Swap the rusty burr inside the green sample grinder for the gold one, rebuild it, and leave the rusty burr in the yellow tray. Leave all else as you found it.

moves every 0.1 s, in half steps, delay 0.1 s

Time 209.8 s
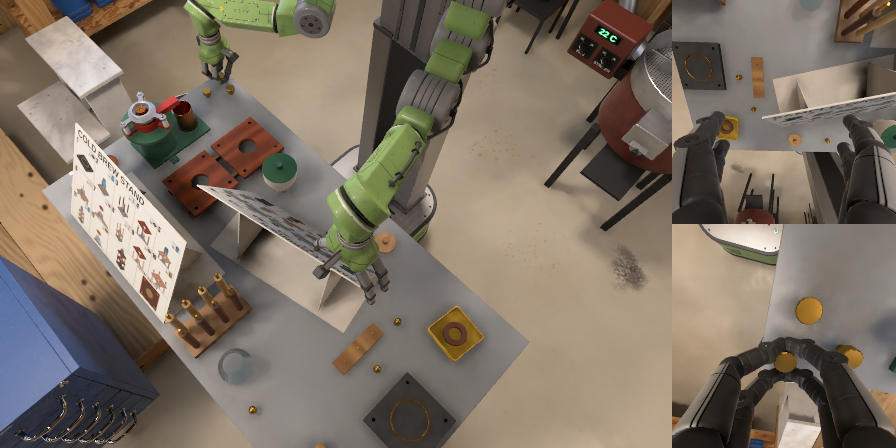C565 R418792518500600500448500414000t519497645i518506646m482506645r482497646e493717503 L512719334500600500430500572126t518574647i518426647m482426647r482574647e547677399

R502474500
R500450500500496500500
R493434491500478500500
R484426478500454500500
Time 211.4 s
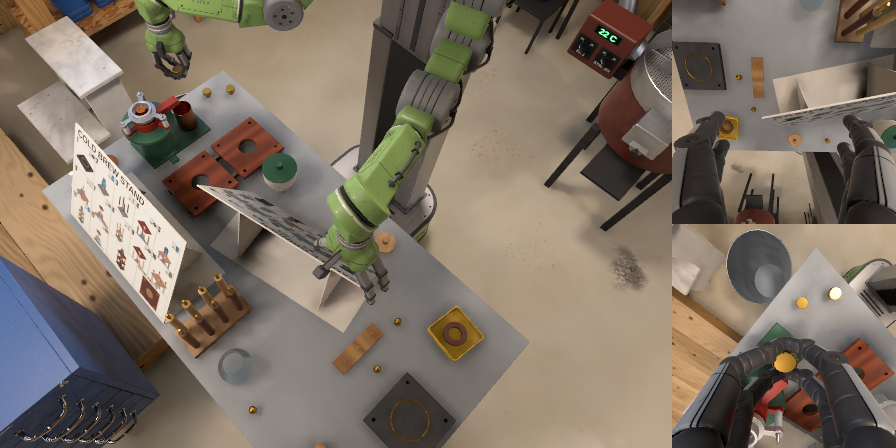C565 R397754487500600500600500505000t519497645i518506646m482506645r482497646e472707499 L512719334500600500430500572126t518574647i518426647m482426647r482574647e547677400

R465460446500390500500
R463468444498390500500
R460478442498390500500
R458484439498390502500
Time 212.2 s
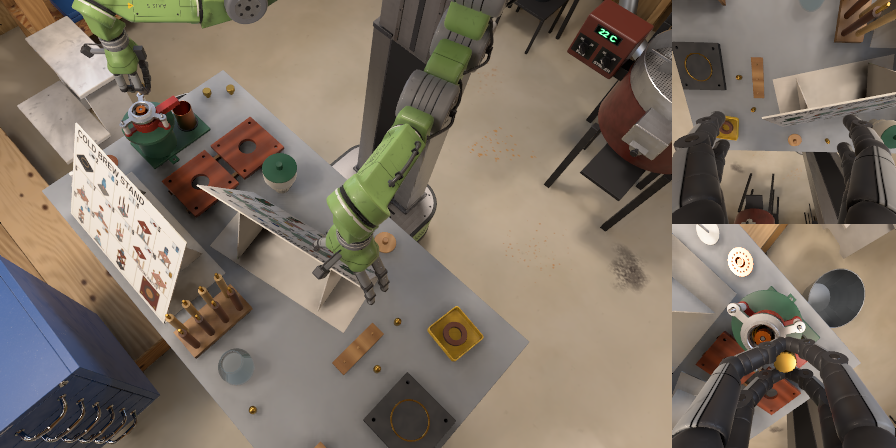C565 R378744460501600500478500598000t519497645i518506646m482506645r482497646e449689485 L512719334500600500430500572126t518574647i518426647m482426647r482574647e547677400

R460490440498392502500
R463492444498400502500
R474502461498428502500
R486514478498458502500
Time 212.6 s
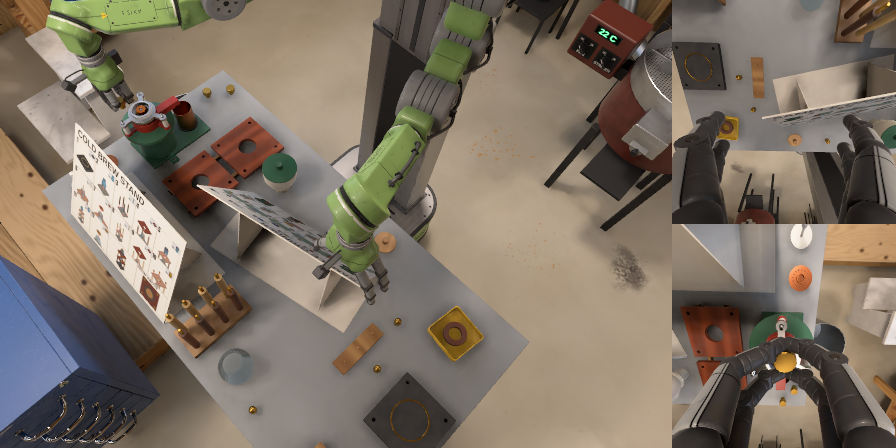C565 R370742448501600501417500556000t519497645i518506646m482506645r482497646e440681478 L512719334500600500430500572126t518574647i518426647m482426647r482574647e547677400

R495520491498482502500
R500516498
R504510502
hold
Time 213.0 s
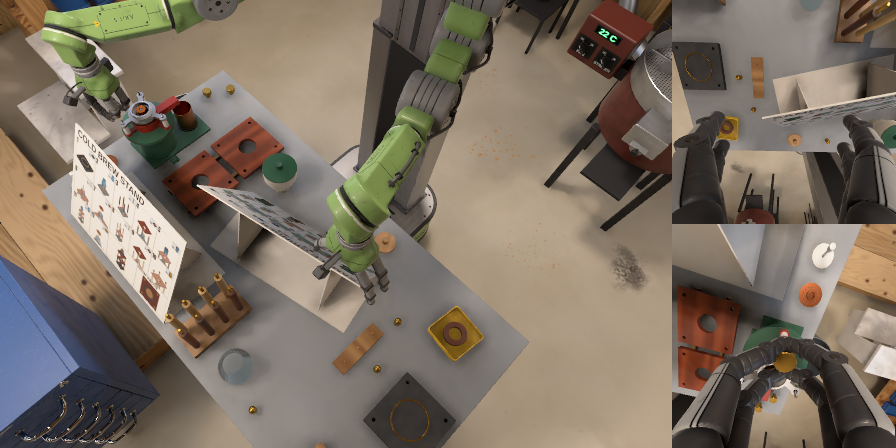C565 R368746446500600500411500545000t519497645i518506646m482506645r482497646e439681477 L512719334500600500430500572126t518574647i518426647m482426647r482574647e547677400

hold
hold
hold
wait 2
R504512502
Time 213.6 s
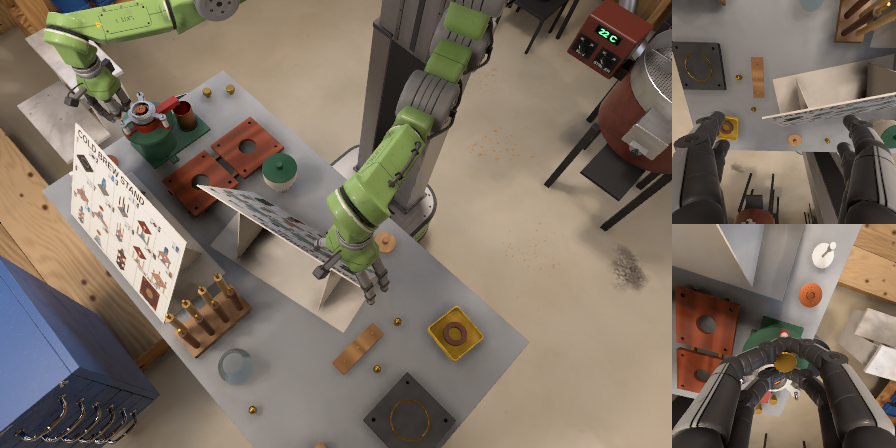C565 R368747446500600500411500545000t519497645i518506646m482506645r482497646e439681477 L512719334500600500430500572126t518574647i518426647m482426647r482574647e547677400

R506526501
R506528501
R502520500
R502510502
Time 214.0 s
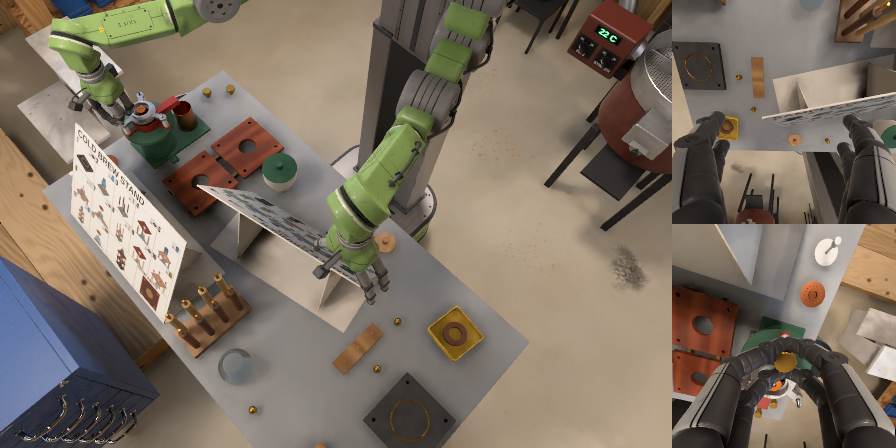C565 R369752446500600500411500545000t519497645i518506646m482506645r482497646e439683477 L512719334500600500430500572126t518574647i518426647m482426647r482574647e547677400

hold
hold
R502500500500548500500
R502500500500598500500
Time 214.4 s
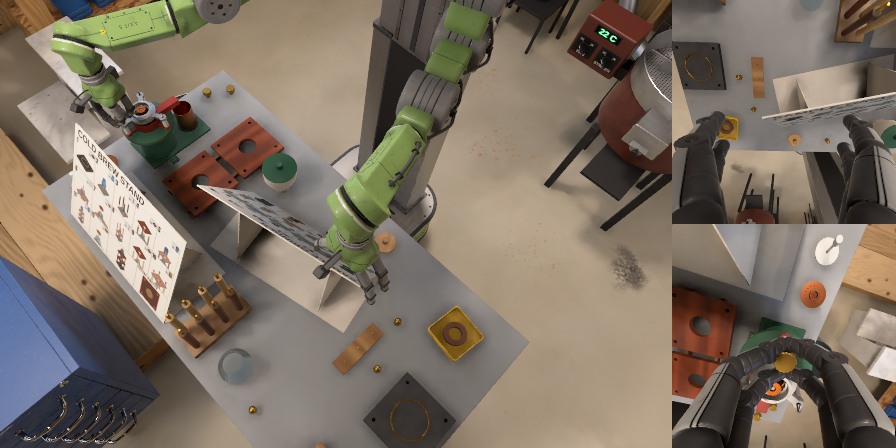C565 R369752446500600500413500549000t519497645i518506646m482506645r482497646e439683477 L512719334500600500430500572126t518574647i518426647m482426647r482574647e547677400

R502500502500618500500
R504500502500620500500
R504500502500620500500
R504500502500620500500
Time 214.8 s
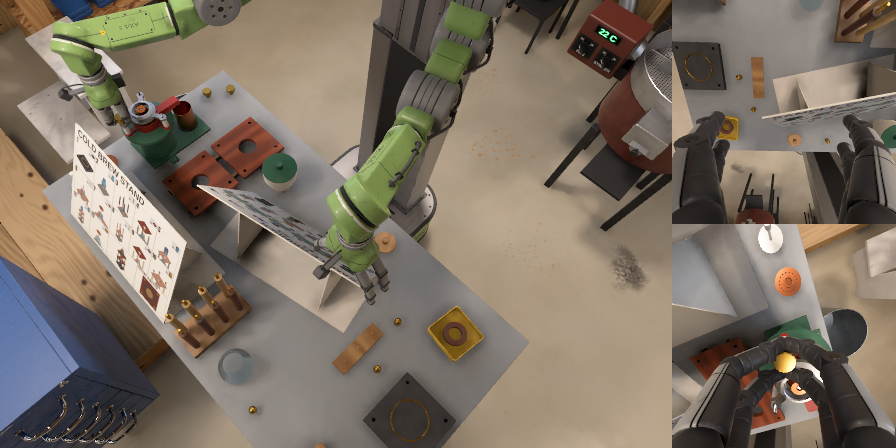C565 R369752446500600500480500598000t519497645i518506646m482506645r482497646e439685477 L512719334500600500430500572126t518574647i518426647m482426647r482574647e547677400

R504500502500620500500
R504500502500620500500
R504500502500618500500
R504500502500618500500
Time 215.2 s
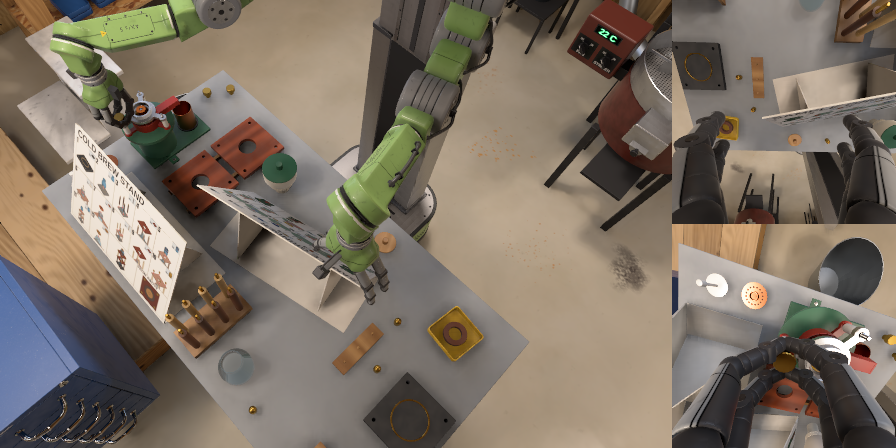C565 R368752446500600500555500584000t519497645i518506646m482506645r482497646e439687477 L512719334500600500430500572126t518574647i518426647m482426647r482574647e547677400

R504500500500620500500
R504500500500620500500
R504500500500620500500
R504500500500620500500
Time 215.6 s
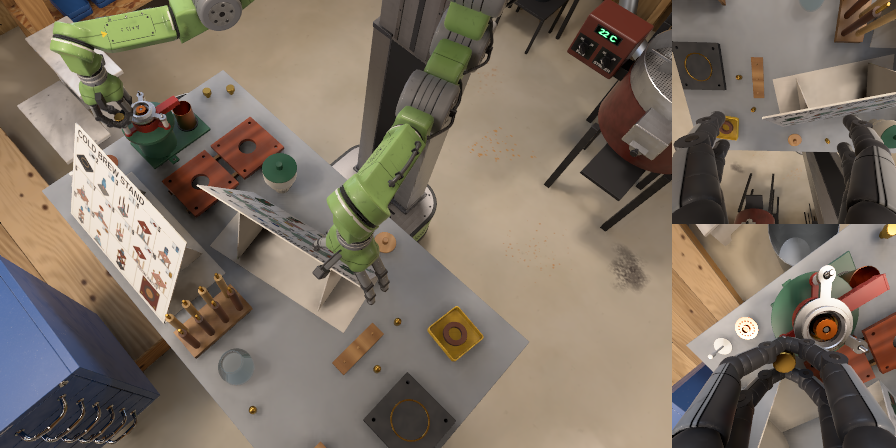C565 R368753446500600500600500500000t519497645i518506646m482506645r482497646e439688477 L512719334500600500430500572126t518574647i518426647m482426647r482574647e547677400

R504500500500620500500
R504500500498620500500
R504500500498620500500
R504500500500620500500
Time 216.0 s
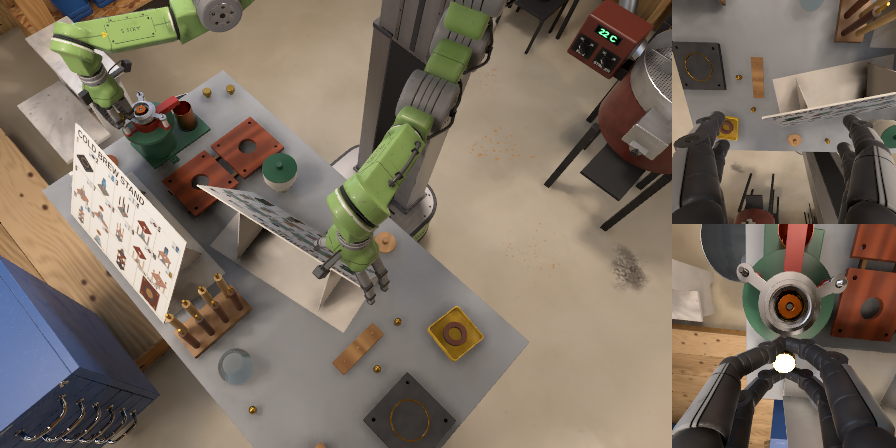C565 R368753446500600500563500422000t519497645i518506646m482505645r482497646e439690478 L512719334500600500430500572126t518574647i518426647m482426647r482574647e547677400

R504500500500618500500
R502500500500618500500
R502500500500620500500
R502500500500620500500
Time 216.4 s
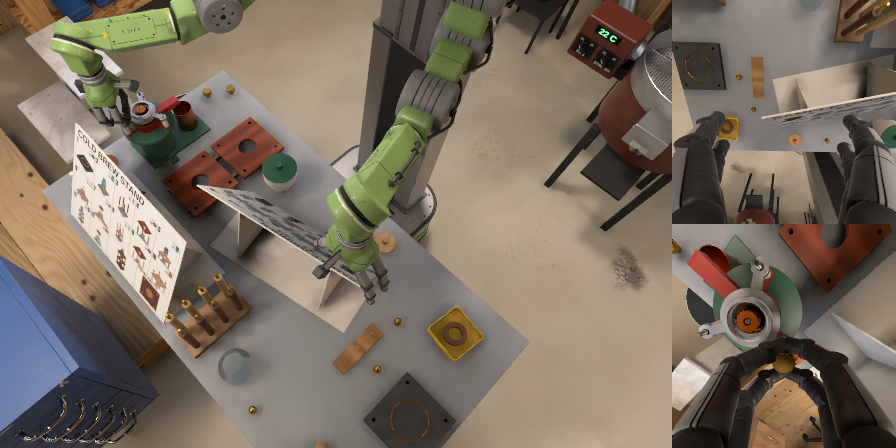C565 R368753446500600500480500402000t519497645i518506646m482506645r482497646e439690477 L512719334500600500430500572126t518574647i518426647m482426647r482574647e547677400

R502500500498620500500
R502500502498620500500
R502500500500618500500
R502500500500610500500t499535473i500451454m500453458r500547455
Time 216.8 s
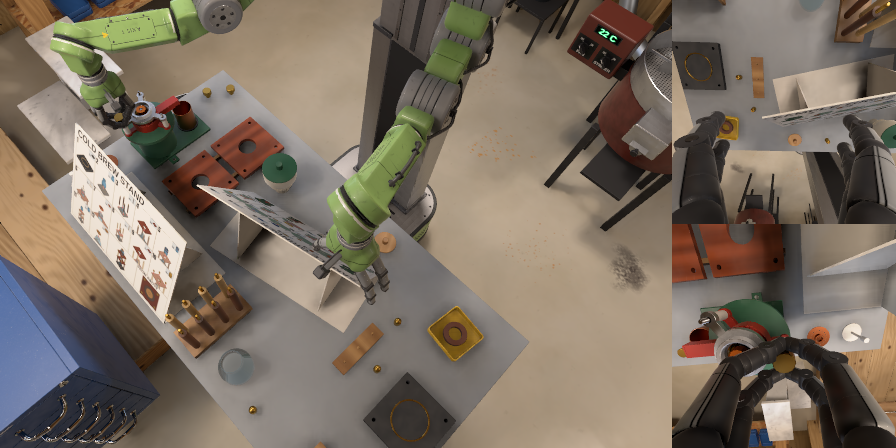C565 R368753446500600500411500454000t519497645i518506646m482506645r482497646e439690477 L512719334500600500430500572126t518574647i518426647m482426647r482574647e547677400

R502500500500564500500t499526482i500460469m500462472r500537470
R502500500500508500500t500505495i500485490m500486492r500512491
R502500502500448500500t500490501i500506499m500507500r500491500
R502500502500404500500t500489501i500509500m500509501r500489501
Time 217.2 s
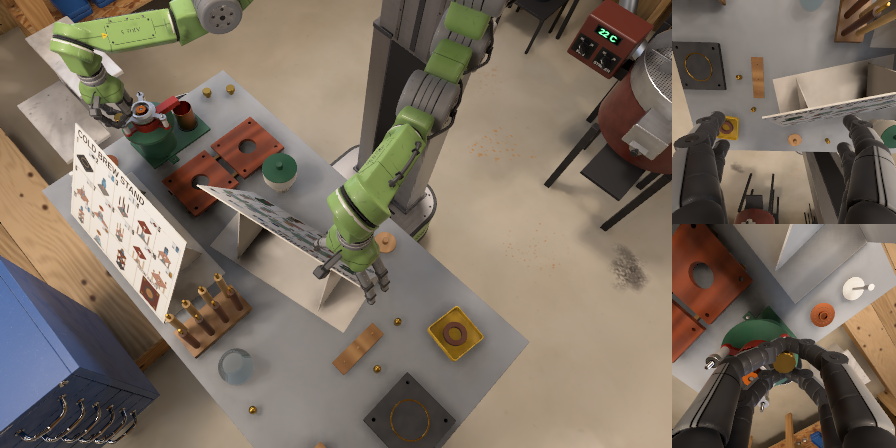C565 R368753446500600500401500488000t519496645i518506646m482506645r482496646e439690477 L512719334500600500430500572126t518574647i518426647m482426647r482574647e547677400

R502500500500384500500t500491502
R504498500498382500500i500507502m500506502r500493502
R502496502498382500500i500503501r500497501e498504500
R502496502500382502500r500499500
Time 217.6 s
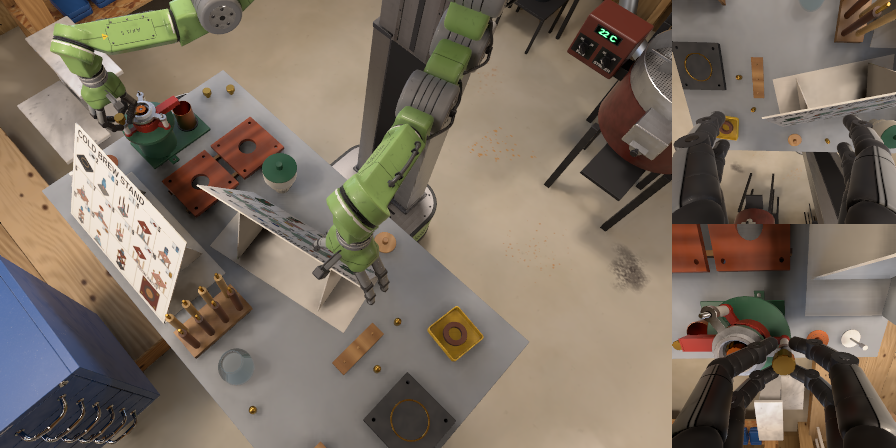C565 R369753446500600500446500416013t519486646i518515647m482514646r482486647e439691478 L512719334500600500430500572126t518574647i518426647m482426647r482574647e547677400

R502498502500380500500
R502496500500382500500
R502498500500382500500
R502498500500382500500
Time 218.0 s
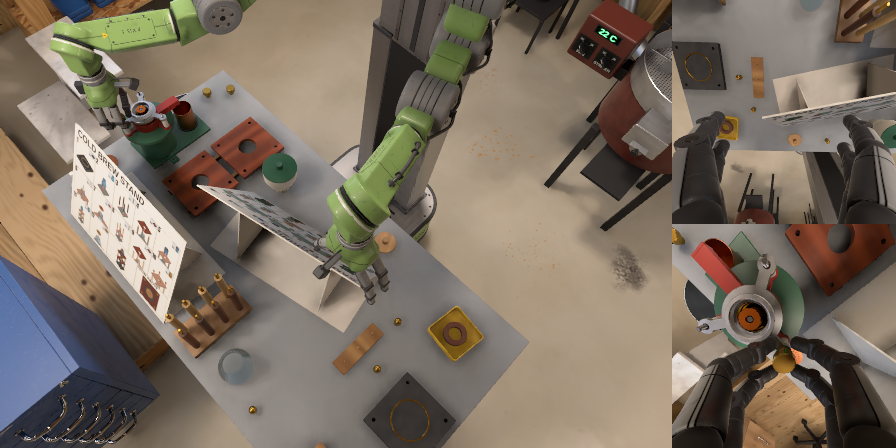C565 R368753446500600500530500405013t519485647i518515647m482515647r482485647e439691477 L512719334500600500430500572126t518574647i518426647m482426647r482574647e547677400

R502498502500382500500
R502498502500382502500
R504498502500380502500
R504498500500380500500
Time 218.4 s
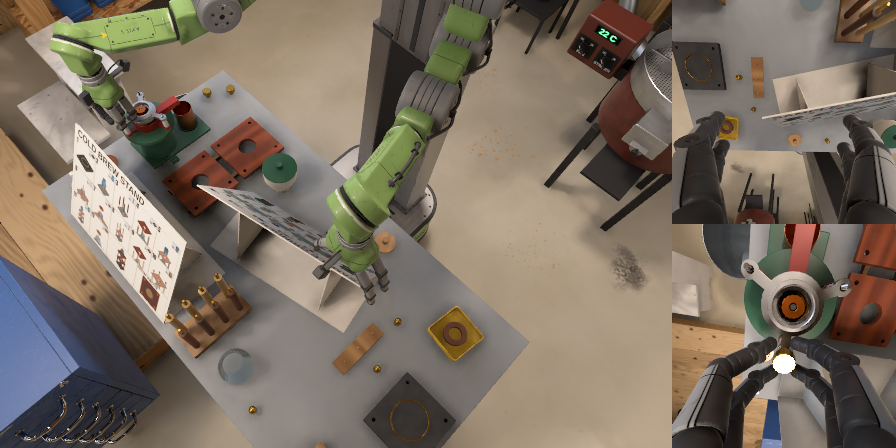C565 R368753446500600500588500453013t519485647i518515647m482515647r482485647e439690478 L512719334500600500430500572126t518574647i518426647m482426647r482574647e547677400

R502498500500382500500
R502498502500382500500
R502498502500382500500
R504500502500382500500
